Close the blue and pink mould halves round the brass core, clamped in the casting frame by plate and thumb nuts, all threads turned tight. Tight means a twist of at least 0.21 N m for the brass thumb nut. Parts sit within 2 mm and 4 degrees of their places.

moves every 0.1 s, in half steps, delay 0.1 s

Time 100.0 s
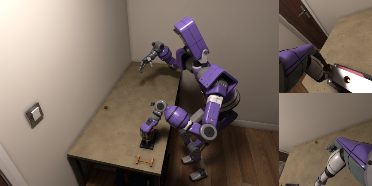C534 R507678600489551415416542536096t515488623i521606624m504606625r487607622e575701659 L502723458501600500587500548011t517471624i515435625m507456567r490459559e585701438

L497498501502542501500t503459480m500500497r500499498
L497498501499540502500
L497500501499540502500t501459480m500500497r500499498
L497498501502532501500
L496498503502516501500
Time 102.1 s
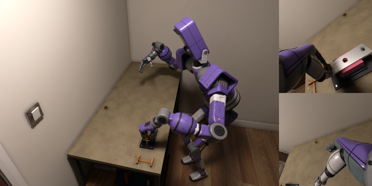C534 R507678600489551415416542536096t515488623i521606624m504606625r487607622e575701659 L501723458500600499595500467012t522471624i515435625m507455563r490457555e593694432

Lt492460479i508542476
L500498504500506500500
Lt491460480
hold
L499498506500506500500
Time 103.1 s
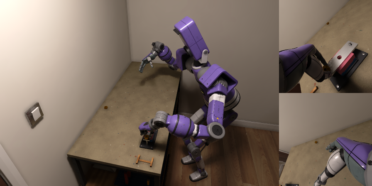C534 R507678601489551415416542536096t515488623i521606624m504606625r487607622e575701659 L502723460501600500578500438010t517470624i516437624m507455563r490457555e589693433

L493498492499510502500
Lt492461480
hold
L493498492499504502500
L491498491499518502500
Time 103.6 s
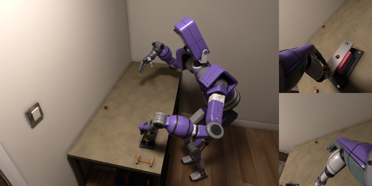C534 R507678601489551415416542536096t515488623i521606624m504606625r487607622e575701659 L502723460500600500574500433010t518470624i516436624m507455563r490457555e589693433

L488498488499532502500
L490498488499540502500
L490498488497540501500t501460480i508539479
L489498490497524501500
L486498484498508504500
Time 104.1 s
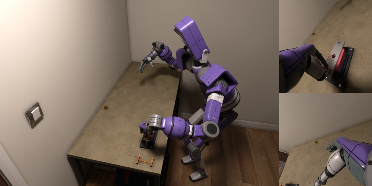C534 R507678601489551414416542536096t515488623i521606624m504606625r487607622e575701659 L502723461500600501553501415000t526451617i517444623m507455563r490457555e582693435

Lt495483490i506530482
Lt495490495i507531481
Li507532481
L495498478
Lt494490494
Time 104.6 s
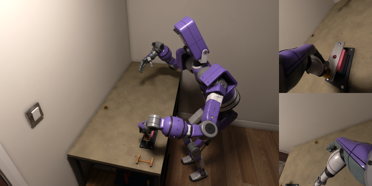C534 R507678601489551414416542536096t515488623i521606624m504606625r487607622e575701659 L501723461500600501552501415000t526442614i517446623m507455563r490457555e582693436

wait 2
Lt494497497i505525486m500499498r500499498
Lt493504501i503518492m500499497
Lt492511504i501511497r500499498
Lt490517507i498503500m500499498r500499498
Lt489522508i496498502m500501500r499499500
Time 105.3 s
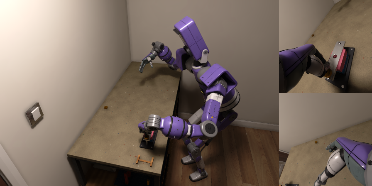C534 R507678601489551414416542535096t515488623i521606624m504606625r487607622e575701659 L501722461500600501552501415000t525447615i516442625m507453560r490456553e582693436

Lt492519507i499500500m500501502r500501502
Lt493520507i500500499r500501504
L499510493t495521506i500496499m500500505r500503506
L500512496t494527507i499489500m499502512r500503507
Lt494526507i500488499r500502507
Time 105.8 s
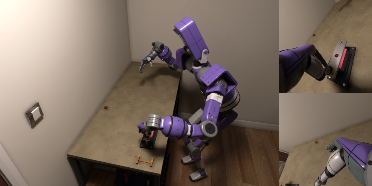C534 R507678601489551415416542536096t515488623i521606624m504606625r487607622e575701659 L500721459499600501553501415000t520458618i515433626m507455566r490459560e581692436

Lt493529506r500500506
Lt493532506m500500502r500500504
L504516491499496497500t492536505m500500502
L509518491499490497500t491539504
L510520489496482498500t491540503
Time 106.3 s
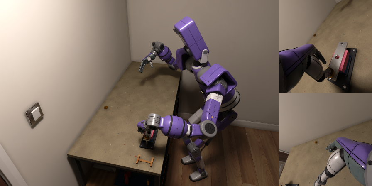C534 R507678601489551414417542536096t515488623i521606624m504606625r487607622e575701659 L500721461499600501556502417009t518464620i515425625m506457574r490460566e582693435

L509520487496472498500t492540503
L508520484499466497500t494540502
L509522487499464497500t495538501
L502512496500464500500t501508500
L500500500500464500500t504484502e523494489
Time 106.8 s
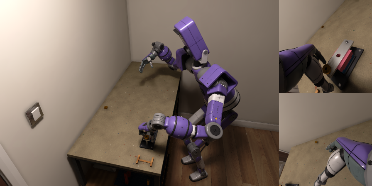C534 R507678600489551415416542536096t515488623i521606624m504606625r487607622e574701659 L501723459500600500578500438049t511504623i515425625m506457574r490460566e589694433

L499498502500464500500t504479501
L498498499499464502500t503485500
L500500500501464503500t501493500
L501500498500462500500
L501500498500464500500
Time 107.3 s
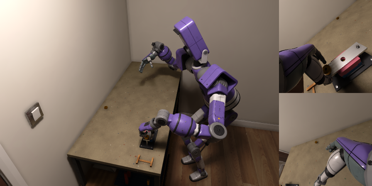C534 R507678600489551415416542536096t515488623i521606624m504606625r487607622e575701659 L501723459500600500595500469027t515483624i515425625m506457574r490460566e593693431

L500502500500464500500t500499500
L500500500500464500500
L500500500500464500500
L500500500500464500500
L500500500500464500500
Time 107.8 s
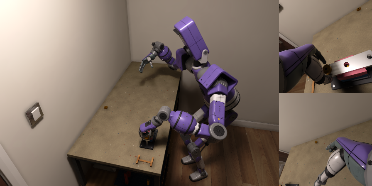C534 R507678600489551415416542536096t515488623i521606624m504606625r487607622e575701659 L501723459500600500600500503027t515482624i515425625m506457574r490460566e593695433

L500500500500464500500
L500502500500462500500
L500502500500464500500
L499500502498464499500
L500500500498464499500
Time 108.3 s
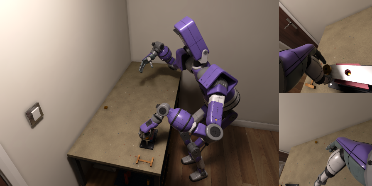C534 R507678600489551415417542536096t515488623i521606624m504606625r487607622e575701659 L501723459500600500591500540026t515482624i515425625m506457574r490460566e589699436

L500500500500464500500
L500500500500464500500
L500500500498466499500
L500500500498470499500
L500500500500476500500
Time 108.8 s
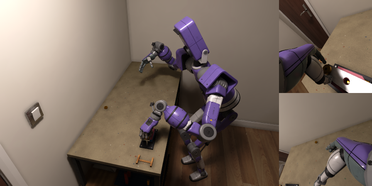C534 R507678600489551415417542536096t515488623i521606624m504606625r487607622e575701659 L501723459500600500575500567026t515482624i515425625m506457574r490460566e583702441

L500500500500486500500e489498504
L500500500
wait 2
Lt500497500i500503500
Lt500495500i500504500
Lt500495500i500504500
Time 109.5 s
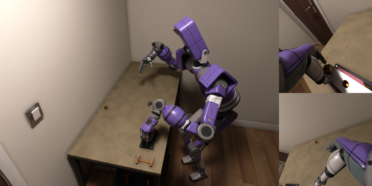C534 R507678600489551415416542536096t515488623i521606624m504606625r487607622e574701659 L501723458500600500572500569024t515480625i515426625m506457574r490460566e581702441

Lt500495500i500504500
Lt500496500i500504500
Lt500496500i500504500
Lt500495500i500504500
Lt500500499i500504500
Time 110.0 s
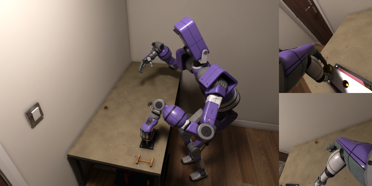C534 R507678600489551415416542536096t515488623i521606624m504606625r487607622e574701659 L501723459500600500572500569016t515475625i516431625m506457574r490460566e581702441

Li500504500
Lt500501500i500504500
Lt501489498i501508498m500500499
Lt502473492i503524491m500500497r500500497
Lt505460482i507536481
Lt505458480i508538479m500500497r500500497
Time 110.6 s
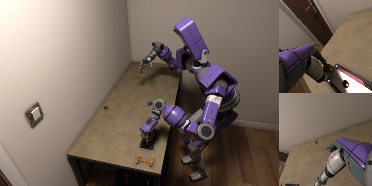C534 R507678600489551415416542536096t515488623i521606624m504606625r487607622e574701659 L501723459500600500572500569012t515473624i515436625m506457572r490460564e581702441

L500500500500504500500t505458479i508539478m500500497r500500497
L498500499500518500500m500500497
L498500499500532500500m500500497r500500497
L498500499500538500500m500500497r500499497
L497500501500540500500
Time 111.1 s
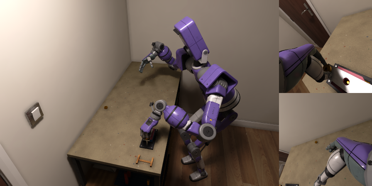C534 R507678600489551415416542536096t515488623i521606624m504606625r487607622e574701659 L502723458500600499582500557011t518471624i515436625m506456568r490460560e585700438

L497500501502540501500t500459480m500500497r500499497
L496500503502542501500
L496500504502542501500t495459480m500500497r500499498
L497500505502538501500
L496500507502524501500
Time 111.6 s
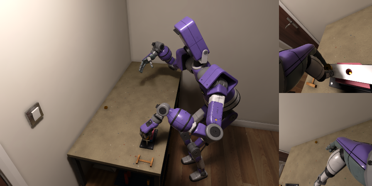C534 R507678600489551415416542536096t515488623i521606624m504606625r487607622e574701659 L502723458500600500598500522009t526470624i515436625m506456563r490458556e591697434

L496500507t489460480m500499499r500499500
hold
L498500504500504500500t489460480i508541477
hold
L500500491498504499500
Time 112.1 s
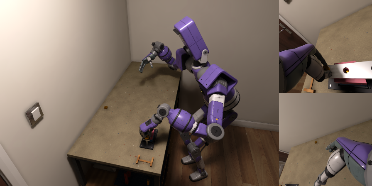C534 R507678601489551414417542536096t515488623i521606624m504606625r487607622e575701659 L501723460500600501598500518009t519469624i516437625m506455562r490457556e591697434

L499500488498518499500
L501500485500532500500
L501500485499538502500
L501500485497536501500t492462480
L500500487498522499500
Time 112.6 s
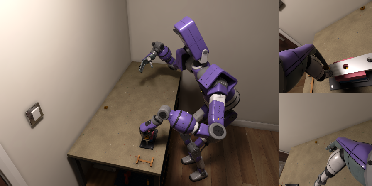C534 R507678601489551415416542536096t515488623i521606624m504606625r487607622e574701659 L501723460500600500600500491007t524468623i515436625m506455562r490457556e593695432

hold
Lt488463481i508541476
hold
L500498487498506499500t487463481
L499500484498520499500
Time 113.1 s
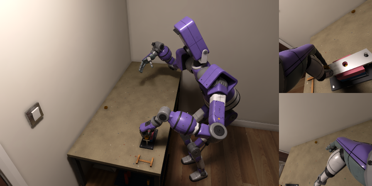C534 R507678601489551415416542536096t515488623i521606624m504606625r487607622e574701659 L501723460500600500599500487007t524468623i515436625m506455562r490457556e593694432

L500500482499534502500
L498498477497538501500t498464481i507536480
L497498470497534501500
L497498470497518501500t497472484i506531482
L506500474496506498500t495492495
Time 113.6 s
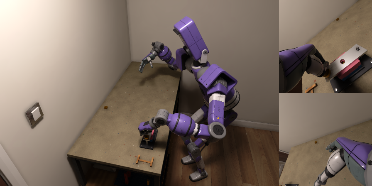C534 R506678601489551415417542536096t515488623i521606624m504606625r487607622e574701659 L500723460499600501591501459000t525441612i517444622m506455562r490457556e592693432

Lt495494496
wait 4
Lt494496498i506528484m500499499r500499499
Lt493503502i504522489m500499498r500499498
Lt492510504i502514494m500499497r500499498
Lt491516507i500507498r500499498
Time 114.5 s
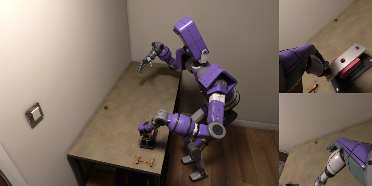C534 R506678601489551414417542536096t515488623i521606624m504606625r487607622e574701659 L500723460499600501591501458000t526443613i517442623m506454561r490456555e592693432

Lt491523509i499499501m500499498r500499498
L506502479498500499500t492519508i501503499m500500502r500500501
L505506480498512499500t495504502i504521491m500501505r500501503
L504510484499528497500t498486493i507537479
L504512488497538496500t498484492i507539478m500501502
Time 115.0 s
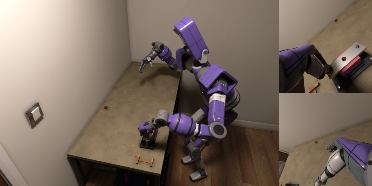C534 R506678601489551415417542536096t515488623i521606624m504606625r487607622e574701659 L500722458499600501586501449000t521447614i516438624m506455563r490457556e591693432

L508510493497538496500t499486493i508538478
L509508496498524499500i508538478r500500499
Lt500488493i508539478
L511508496499502497500t500487493
Li509540478m500499499
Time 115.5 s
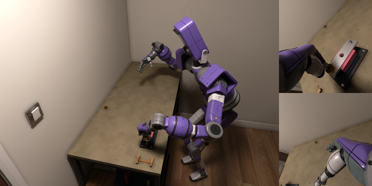C534 R506678601489551415417542536096t515488623i521606624m504606625r487607622e574701659 L500722457498600500576502435000t520443614i515438625m506455563r490457556e588692433

L509508496
L509502496t499497498i506531485m500500502r500501502
L509494496t496519507i502509497m500504505r500502506
L509486496t496536509i500489500m500501509r500502506
L511478496t496536508i500485500m500500506r500501506
L505468498t498528504i499483501m500500504r500501505
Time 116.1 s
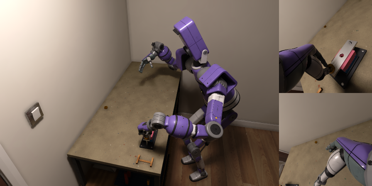C534 R507678600489551415416542536096t515488623i521606624m504606625r487607622e574701659 L501719457500600500576500435020t516477624i515427625m507456571r490459563e588691432

L496458498499498502500t499511501i499493500m500500504
L489462490498490513500i500499500r500500502
L485474481496480525500t500499500e532492485
L479488474496472534500
L475500470497468538500
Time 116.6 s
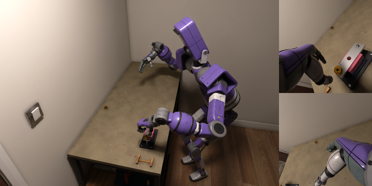C534 R507678600489551415416542536096t515488623i521606624m504606625r487607622e574701659 L497711453483599496583512446028t515483624i515423625m507457574r490460566e593689429

L472506471497468541500
L471508468497466543500
L472506471495466542500
L473506473495468542500
L472508475496470540500
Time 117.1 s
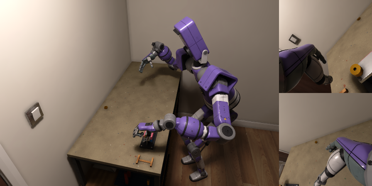C534 R507678600489551415416542536096t515488623i521606624m504606625r487607622e574701659 L488712443448583481584546473028t515483624i515423625m507457574r490460566e604696431

L474508476495472538500
L481508479496476530500
L487508485496482521500
L491506491498488513500
hold
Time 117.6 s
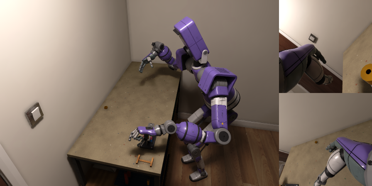C534 R507678600489551415416542536096t515488623i521606624m504606625r487607622e574701659 L483713439436571470577563485028t515483624i515423625m507457574r490460566e604712442

hold
L500500500
hold
B500497494
B500492482
B500486467
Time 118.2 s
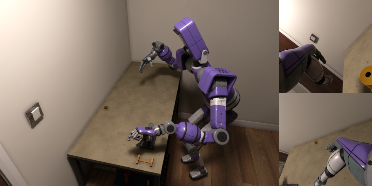C534 R507678604487551415417542538096t515488623i521606624m504606625r487607622e576701661 L480713443435571471576563484028t515483624i515423625m507457574r490460566e601713444

B499480454
B499475443
B498472436
B498470429
B498469427
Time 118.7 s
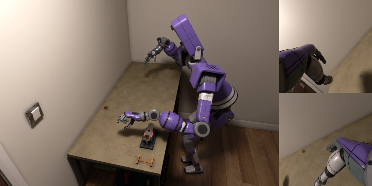C534 R520678641469551420427542555096t515488623i521606624m504606625r487607622e600701681 L458713490431571486571563467028t515483624i515423625m507457574r490460566e577713464

B498468426
B498470430
B498472435
B498476443
B499480454
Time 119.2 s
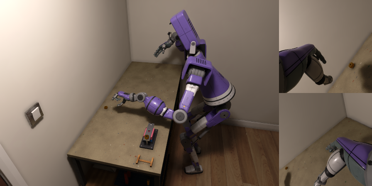C534 R547678682448551431445542572096t515488623i521606624m504606625r487607622e632701698 L446713553429571505559563449028t515483624i515423625m507457574r490460566e554713494

B500486466
L499500497 B500491480
B500497492
hold
hold
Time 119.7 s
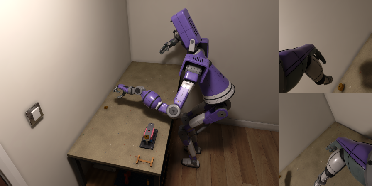C534 R553678688445551434449542575096t515488623i521606624m504606625r487607622e641701701 L446713564430571509557563446028t515483624i515423625m507457574r490460566e550713502

hold
hold
hold
hold
L492502498501494494500
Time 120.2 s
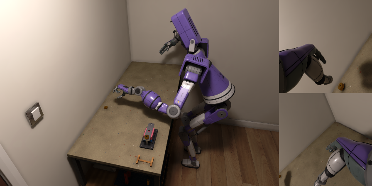C534 R553678688445551434449542575096t515488623i521606624m504606625r487607622e641701701 L446713564430571508557562447028t515483624i515423625m507457574r490460566e550713502

L481504497503488486500t500497500i500502500
L470508496505480476500t501491499i501508499m500500498r500500498
L462510495506476470500t500498500i500502500m499500500r500500501
L454512493507470463500t500503500i500498500r500500501
L452514494508468462500i499496501m500500501r500500501
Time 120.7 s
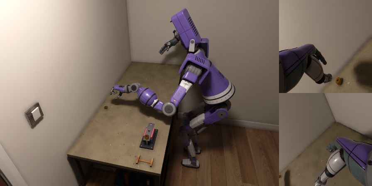C534 R553678688445551434449542575096t515488623i521606624m504606625r487607622e641701701 L438716562448585501579549463023t515479624i516426625m506457574r490460566e540712512

L452514494509466460500
L451514491507466459500
L449514490507468459500
L448516492509468460500
L453520492507468463500
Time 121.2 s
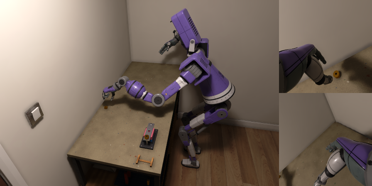C534 R553678688445551434449542575096t515488623i521606624m504606625r487607622e641701701 L425721560485599498599515493027t515482624i515424626m506457574r490460566e522701531

L459528493504472469500
L476538495503484481500
L492544498501494494500
L499530497
hold
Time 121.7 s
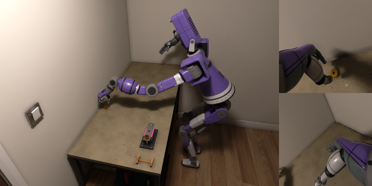C534 R553678688445551434449542575096t515488623i521606624m504606625r487607622e641701701 L421730559501600500600499507027t515482624i515424626m506457574r490460566e516693541

hold
hold
L499512502
L499526502
L500536504
